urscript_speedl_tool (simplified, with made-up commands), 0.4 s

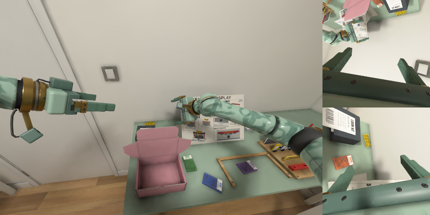R 78 346 481, -51 59 62, -17 -78 61, 110. L -191 170 289, 56 50 66, -79 6 61, 110. Base. Camera 578, 0 55 83, 100 0 0

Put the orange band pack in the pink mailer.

right: speedl(in_tool([0.000, 0.000, 0.000, 0.00, 0.00, 0.00]), a=5)
right: rq_move(0)
left: speedl(in_tool([0.000, 0.000, 0.000, 0.00, 0.00, 0.00]), a=5)
left: rq_move(0)
set_base([-0.004, 0.106, -0.561])
